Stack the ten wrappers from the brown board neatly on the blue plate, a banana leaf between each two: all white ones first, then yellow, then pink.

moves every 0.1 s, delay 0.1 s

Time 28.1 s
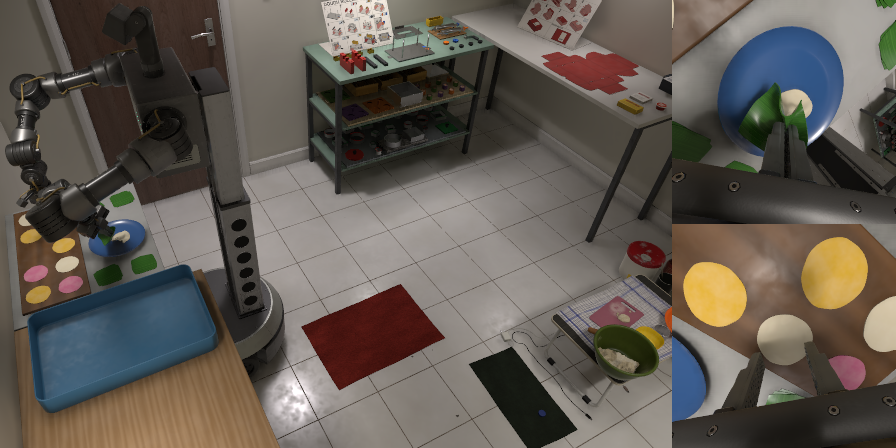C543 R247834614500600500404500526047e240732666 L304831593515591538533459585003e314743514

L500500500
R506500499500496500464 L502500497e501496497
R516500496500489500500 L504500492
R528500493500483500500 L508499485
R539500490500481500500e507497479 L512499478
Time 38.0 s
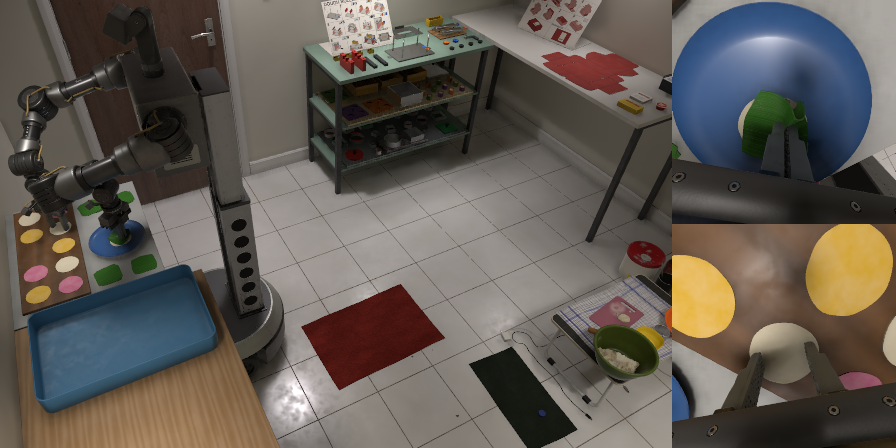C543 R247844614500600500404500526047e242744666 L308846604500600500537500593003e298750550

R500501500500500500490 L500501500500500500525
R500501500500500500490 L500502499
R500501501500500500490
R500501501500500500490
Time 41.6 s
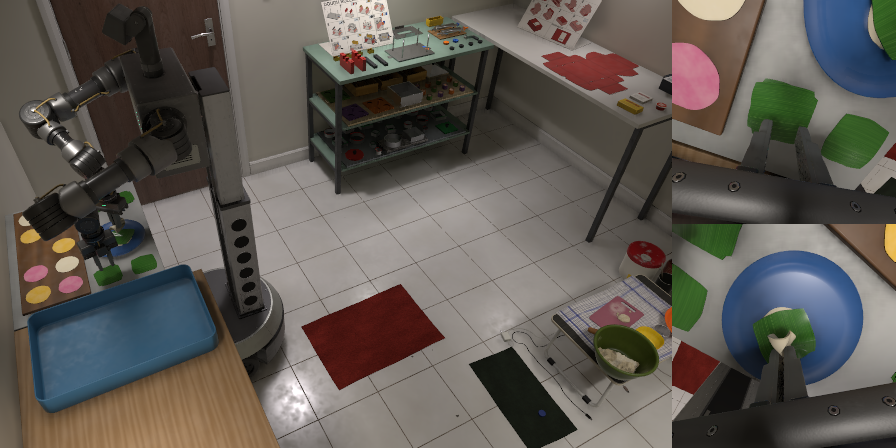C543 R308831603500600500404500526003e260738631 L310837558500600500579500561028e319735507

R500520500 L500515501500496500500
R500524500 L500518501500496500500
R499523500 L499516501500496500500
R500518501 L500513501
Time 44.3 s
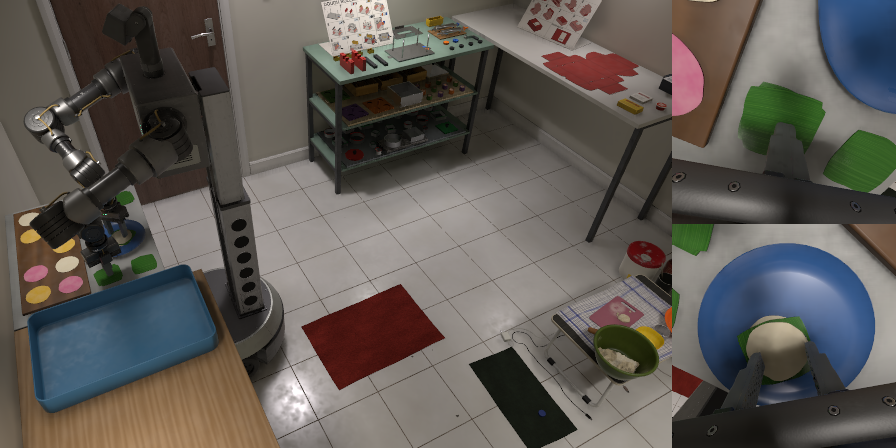C543 R304840603500600500404500526047e260745634 L310846558500600500575500566000e320742508

R453483512 L499487500
R449488513 L499487501
R446491513e476481535 L500487501
R446494513 L500488500
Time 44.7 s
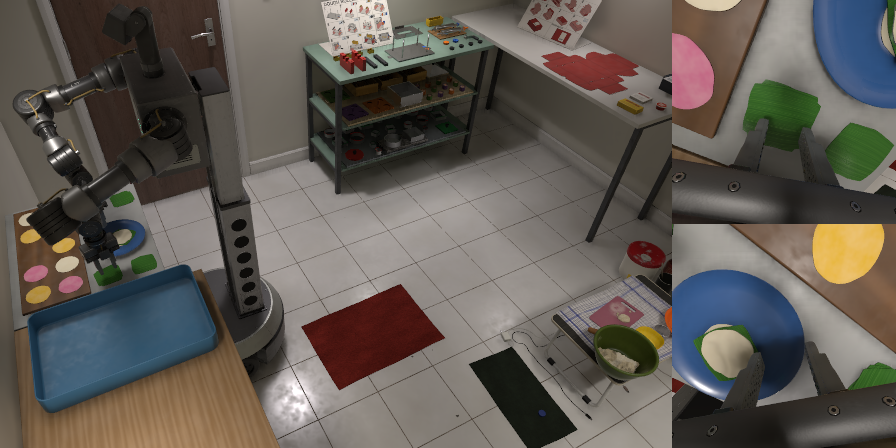C543 R284834608500600500404500526047e249737646 L310840559500600500575500566036e320739507

R446496513 L500491500
R446497513 L500495501
R447499513 L499497501
R446500513
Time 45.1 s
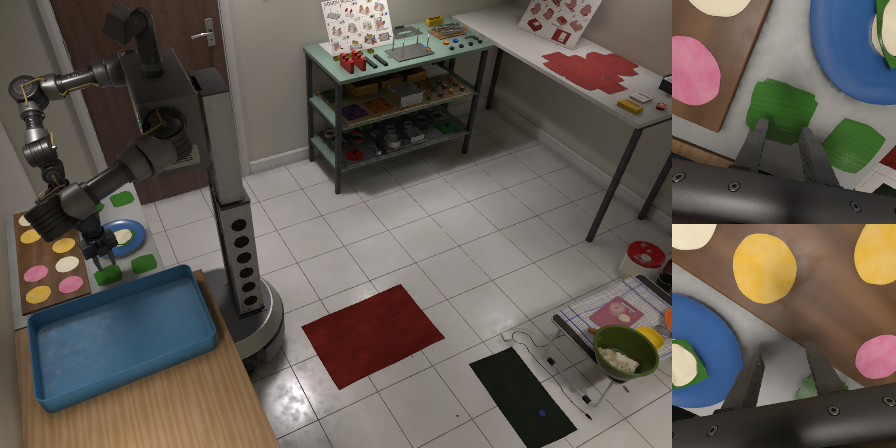C543 R261832614500600500404500526047e242731661 L310837559500600500575500566036e319736507

R446500513e493492520 L500500500
R446501513e495492516
R447502513e496497511
R448503513e498499508
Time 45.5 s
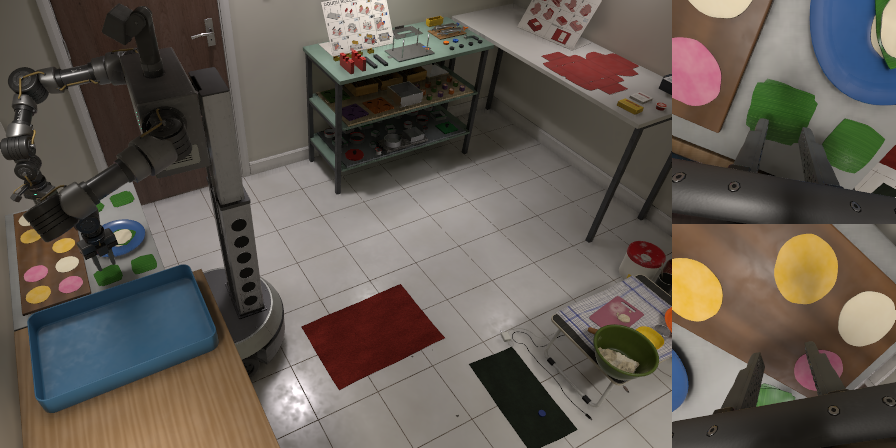C543 R238832620500600500404500526047e238728670 L310837559500600500575500566036e319736507

R449503513
R454502511
R465502508
R476502506
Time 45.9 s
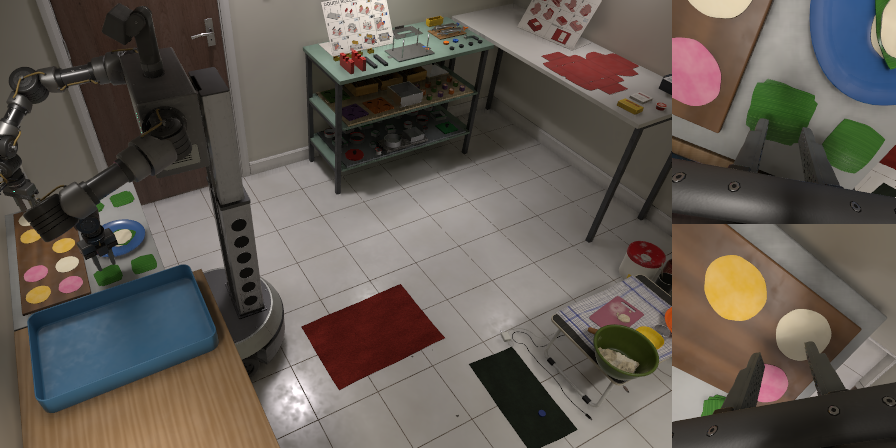C543 R216834625501600500404501526047e238729671 L310837559500600500575500566036e319736507

R488501503
R496500501
hold
hold
L501510500
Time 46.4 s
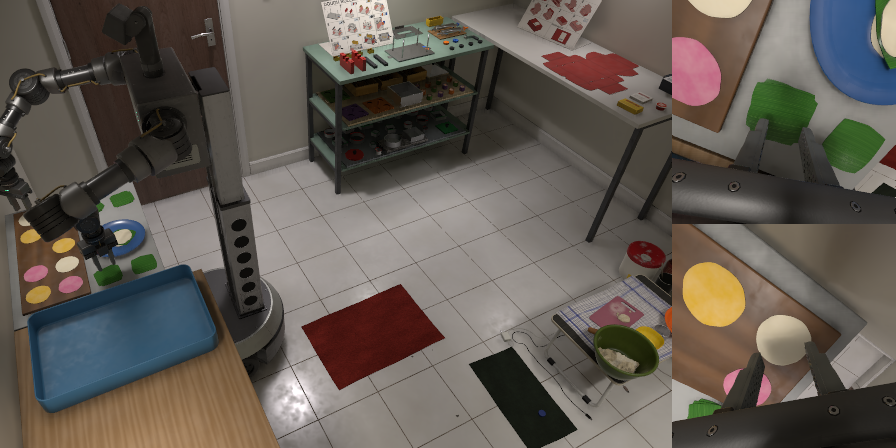C543 R213834626500600500404500526047e238730671 L310837559500600500575500566036e319736507

L501520500e500513504
L500522500500501500500
L500518500
L501513500500501500500
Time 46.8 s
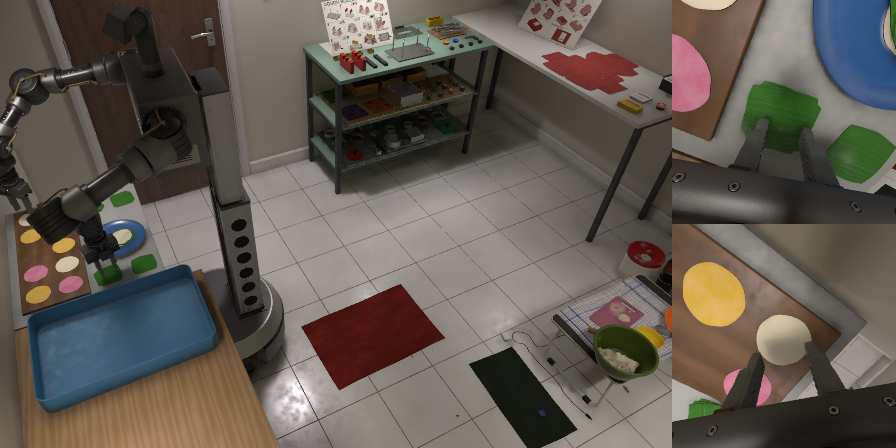C543 R213834626500600500404500526047e238730671 L310843559500600500576500565036e319740508

L500508500
L500503500
hold
hold
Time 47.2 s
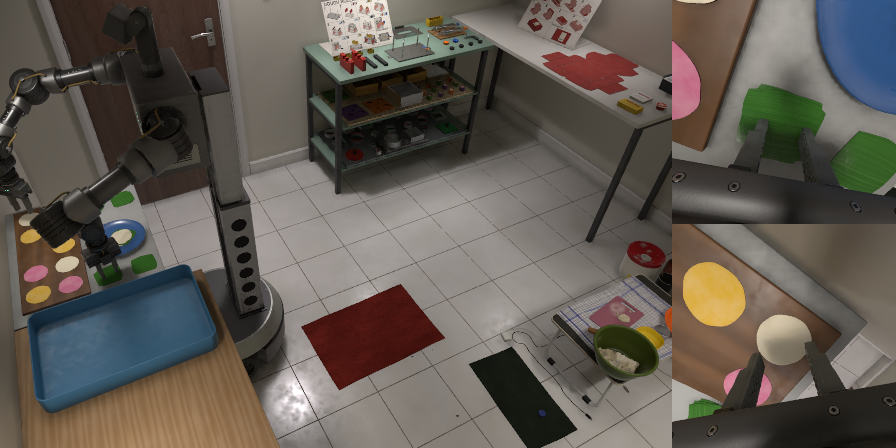C543 R213834626500600500404500526047e238730671 L310847559500600500576500565036e320743509

hold
L501501499500500500490
L501501499500500500490
L501501499500500500490
L500501499500500500490
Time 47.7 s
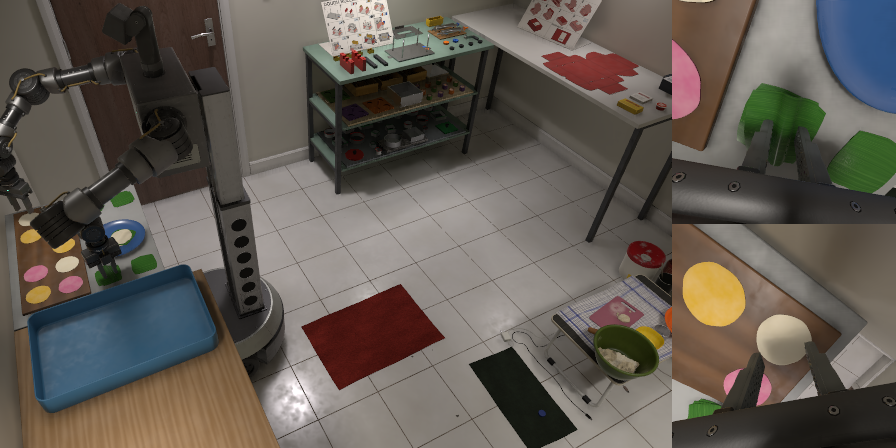C543 R213834626500600500404500526047e238730671 L310847559500600500576500565026e320743508

L500501499500500500490
L501501500500500500490
L501501500500500500491
L500501500500500500492
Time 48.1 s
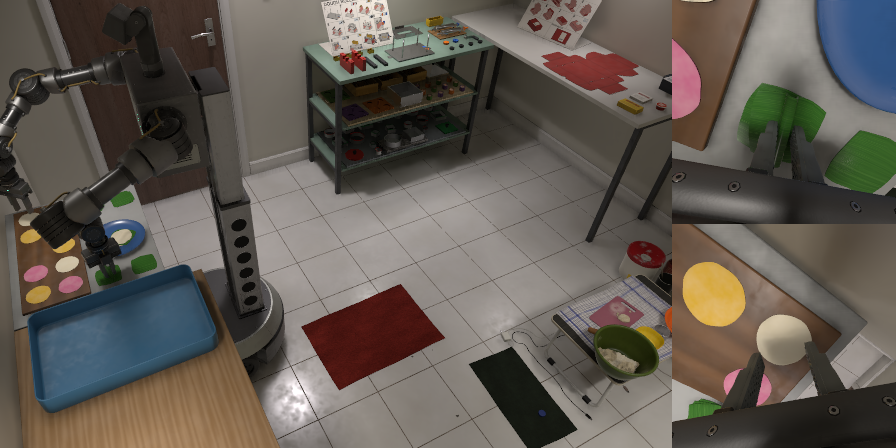C543 R213834626500600500404500526047e238730671 L310847558500600500576500565017e320743508

L500501500500500499492
L500501500500500500495
L500501500500500500495
L501501500
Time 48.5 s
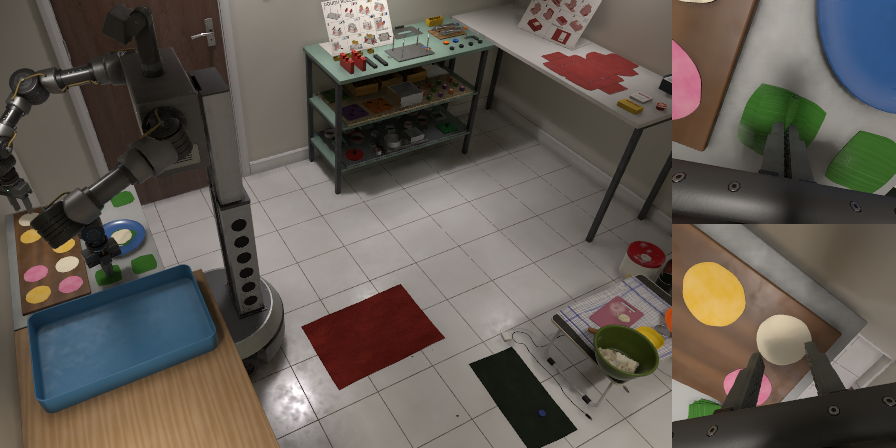C543 R213834626500600500404500526047e238730671 L310847558500600500576500564004e320743508

L501499500
L501490501
L499478505500498499490
L497468516504493496500
L496465529508487492500
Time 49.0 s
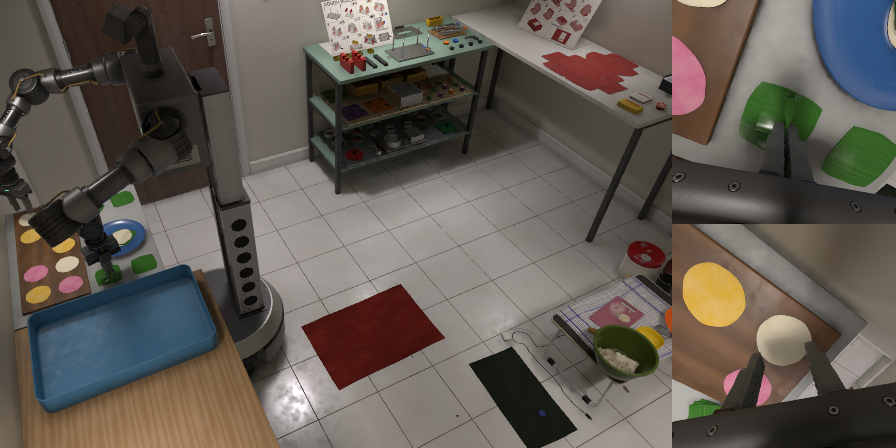C543 R213834626500600500404500526047e238730671 L310843559500600500576500565003e319740508

L494472542510484490500e484485513
L491481551511484490500
L490491553512484491500
L490497550513483492500
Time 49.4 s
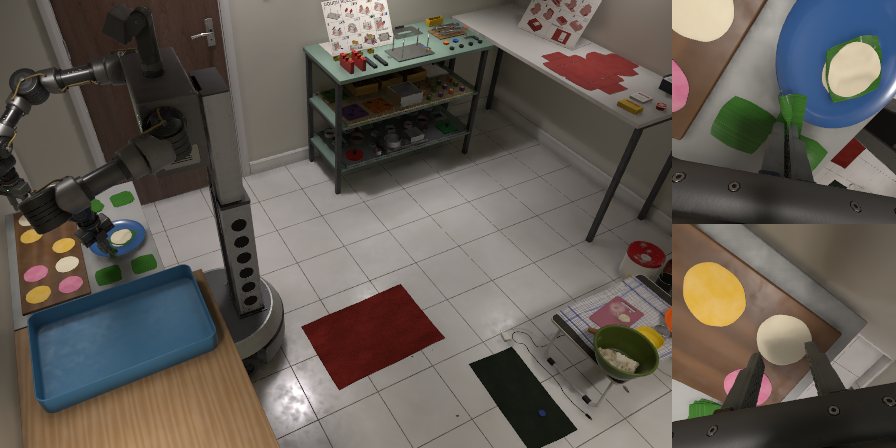C543 R213834626500600500404500526047e238730671 L308831576511598515559481578003e313734513

L493501540513483493500
L495501528513485495500
L497501515508490497500
L499500504503496499500
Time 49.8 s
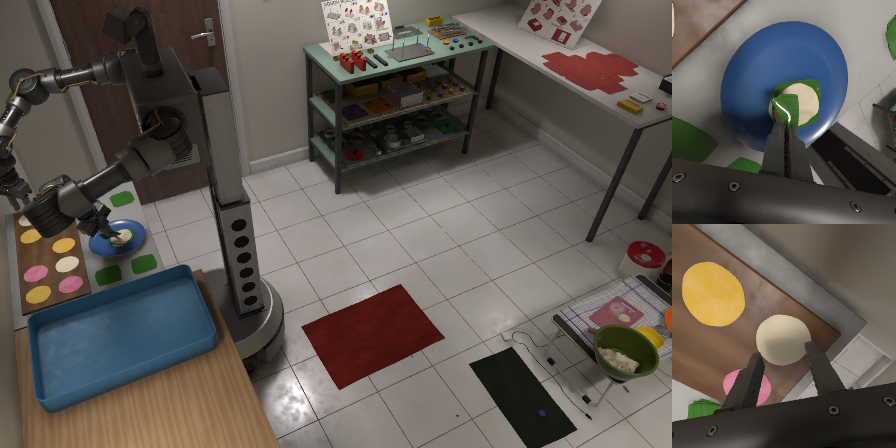C543 R213834626500600500404500526047e238730671 L304830594516592537535460585003e314743515

hold
L500500500
hold
R500501500 L501502501
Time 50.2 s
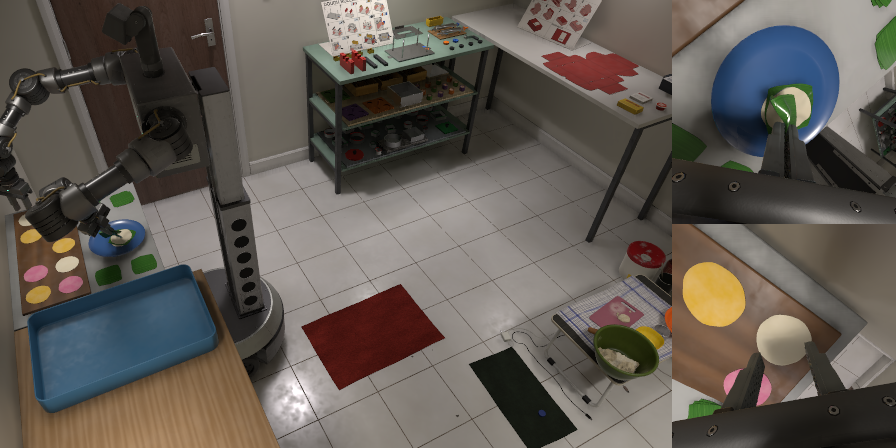C543 R213834626500600500404500526047e238730671 L304830594515591538533459585003e314743515

R501505500 L504511510
R501510500 L508519520e493516515
R501513500 L510520524
R500513500 L508517521499500501500
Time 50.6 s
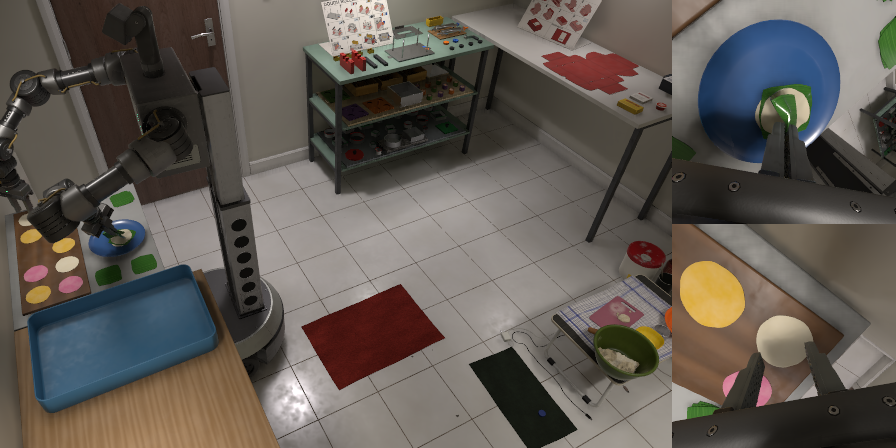C543 R213836626500600500404500527047e239732670 L306835598516591538533459585003e312747518

R500513500 L505515513493500503500
R501512500 L502513505486500506500
R500509500 L500511500482500507500
R500507501 L500510499482500507500
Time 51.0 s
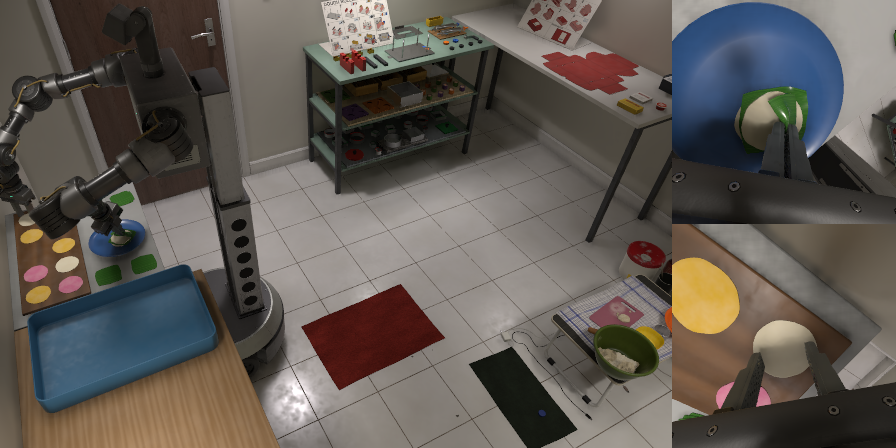C543 R213842626500600500404500526047e240736669 L308841604511595529535469588003e307751528

R500505501 L500508499482500507500
R500504500 L500508498482500506500
R500503499 L500506498488500504500
hold
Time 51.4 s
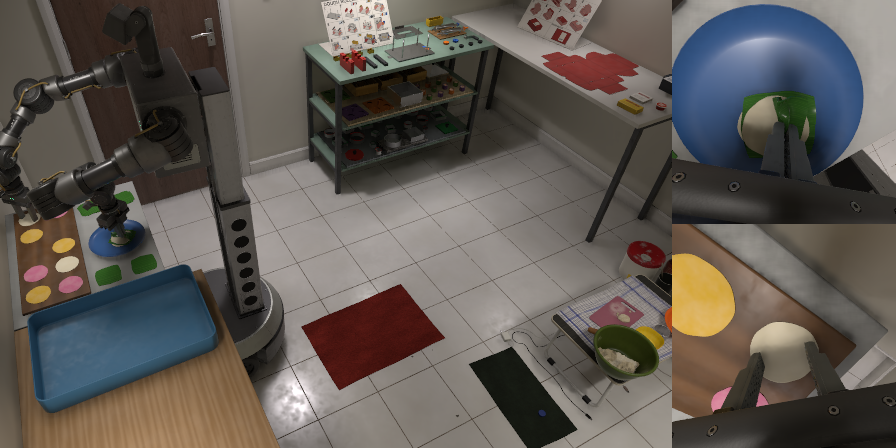C543 R213844627500600500404500527047e240738668 L308844605501600502537498593003e298750549

hold
hold
hold
hold
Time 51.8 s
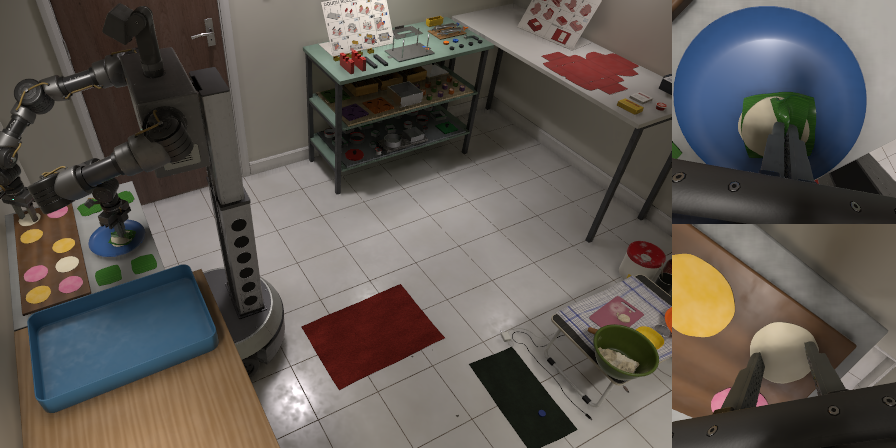C543 R213844627500600500404500527047e240738668 L308844605500600500537500593003e298750550

L501503497
R500501499500500500490 L501502497500500499533
R500501500500500500490
R501501500500500500490 L501504498
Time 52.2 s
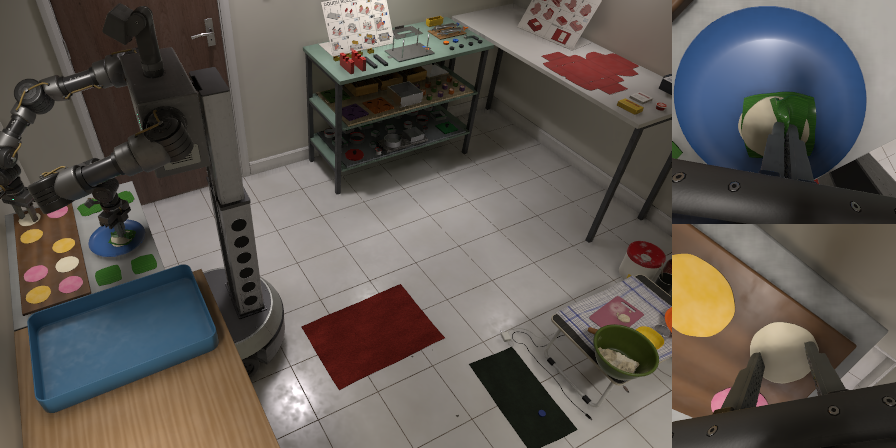C543 R213844627500600500404500527047e240738668 L308844604500600500537500593003e298750550

R501501501500500500490 L501503499499500500500
R500501501500500500490 L500502499
R499501501500500500490
R500501500500500500490
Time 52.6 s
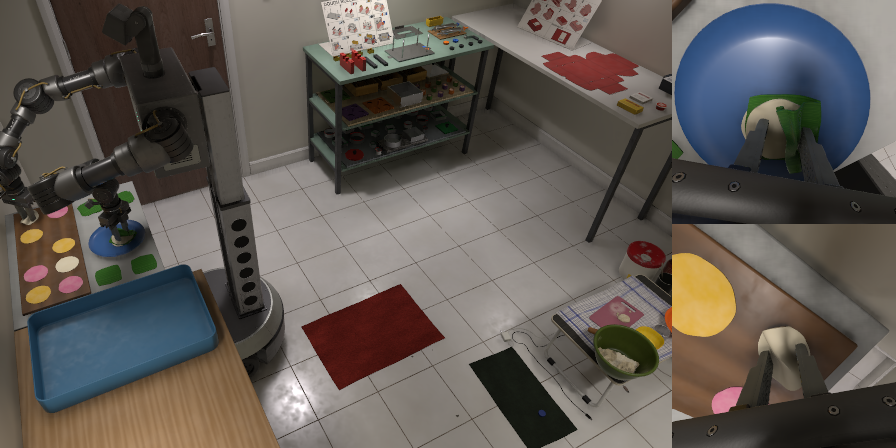C543 R213844626500600500404500526028e240738669 L308845604500600500537501593036e298750550

R500501500500500500490
R500501500500500500491
R500501500500500500494
hold
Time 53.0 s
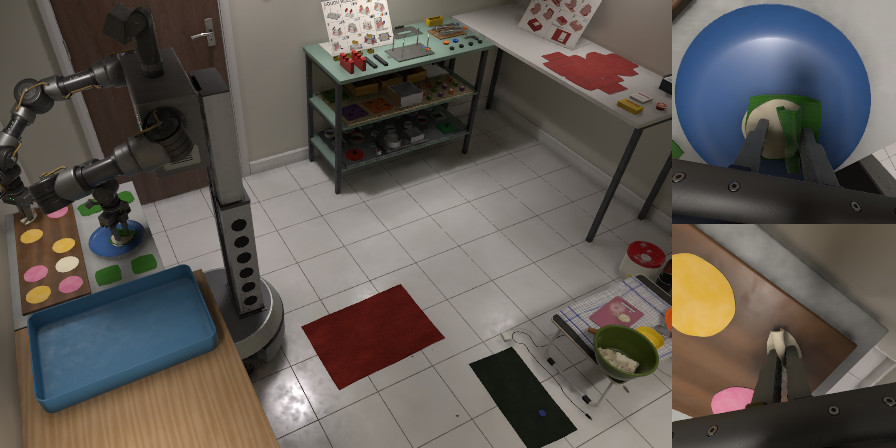C543 R213844627500600500404500526008e240738669 L308845604500600500537501593036e298750550

hold
L501500502500500500492
L502499504500500500482
L502499505
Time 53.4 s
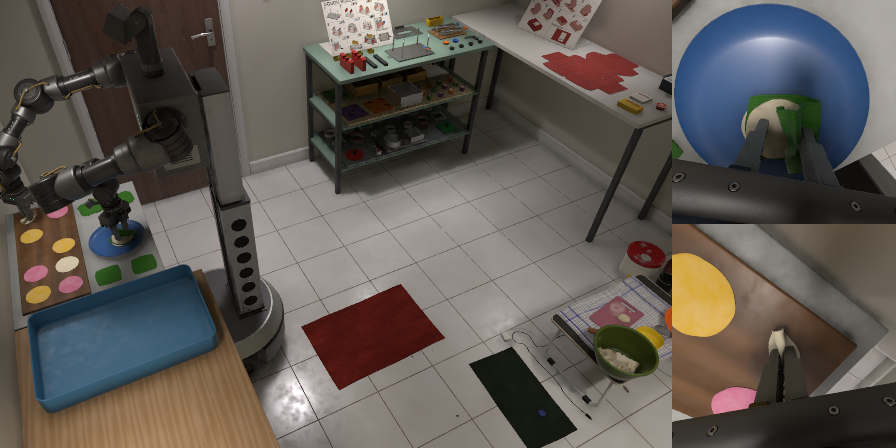C543 R213844626500600500404500526004e240738669 L308844604500600499537501593036e297750550

L502499505501500500465
L502499504
L501500503
hold
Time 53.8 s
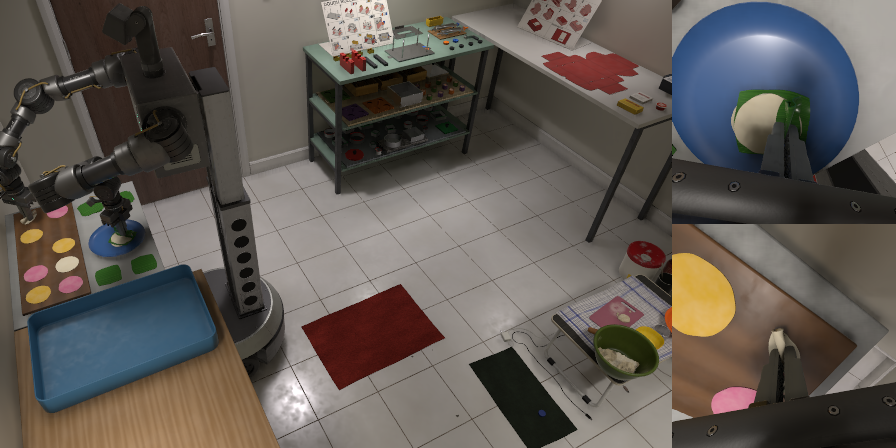C543 R213844627500600500404500527004e240738669 L309844606499600500537500593003e297751552

L500501500
Le499498502
hold
L500501500500500499500
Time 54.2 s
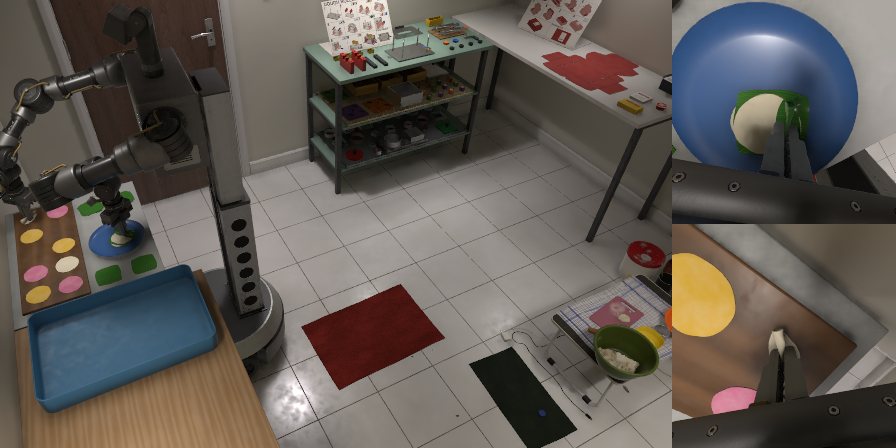C543 R213844627500600500404500526004e240738669 L309844606499600500537500593003e297750553

hold
hold
L500498500
L500494499
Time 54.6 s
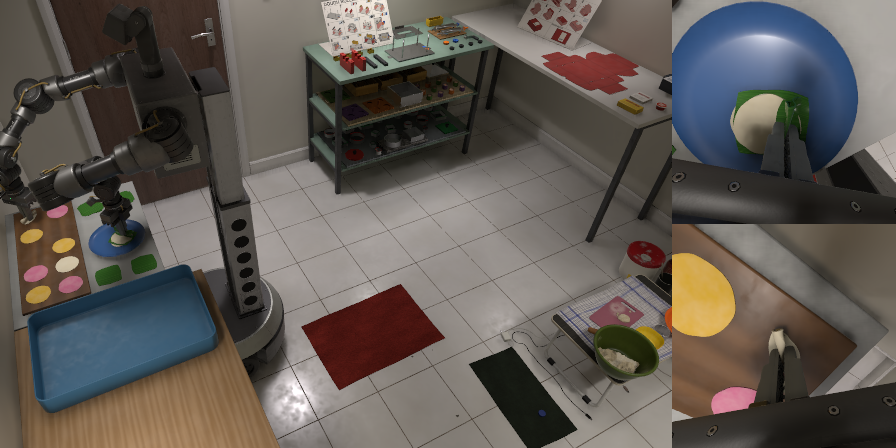C543 R213844627500600500404500526004e240738669 L309844607500600500537500593003e297750553

L500488499
L499483498
L497481494
L496482489
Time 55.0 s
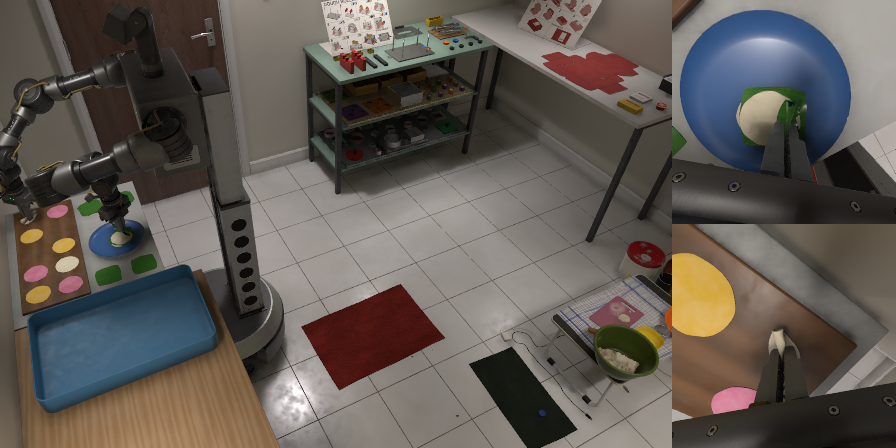C543 R213844627500600500404500526004e240738669 L309838606500600500537500593003e296746552

L494486483
L492489479
L492493479
L494497483
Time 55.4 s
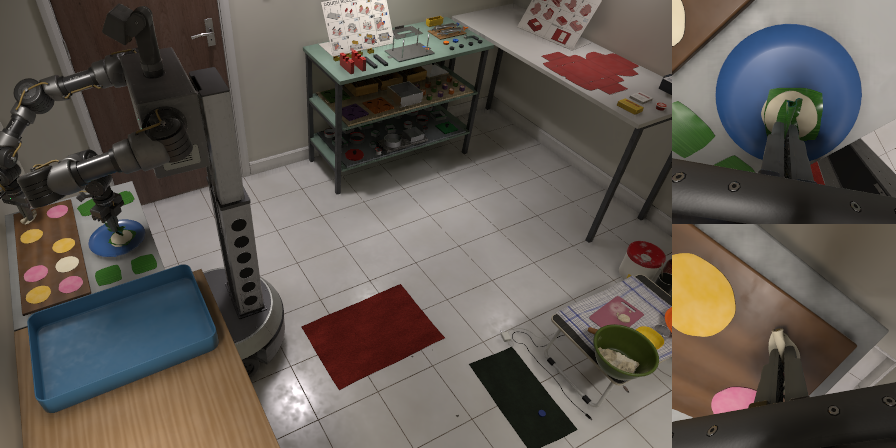C543 R213844626500600500404500526004e240738669 L306832597500600500537500593003e297739543

L496499491
L498500497
hold
L500500500
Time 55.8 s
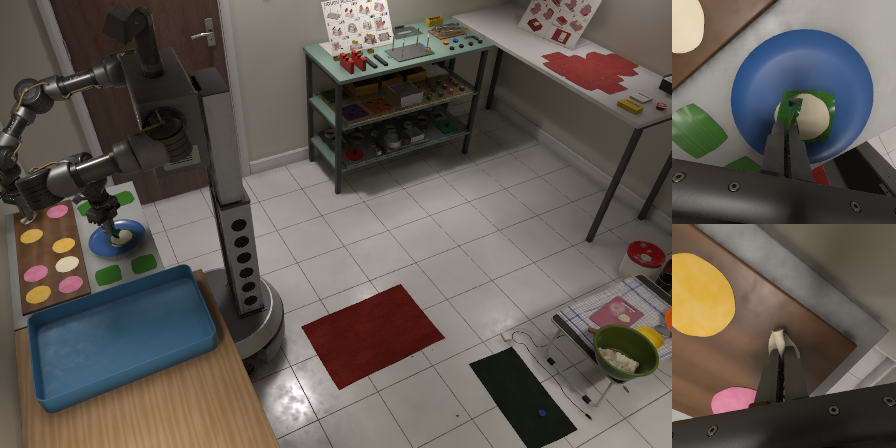C543 R213844627500600500404500526004e240738669 L304832595500600500537500593003e298739540

L500501500
L500508499
L500515498
L500519498e503512501
L499520500
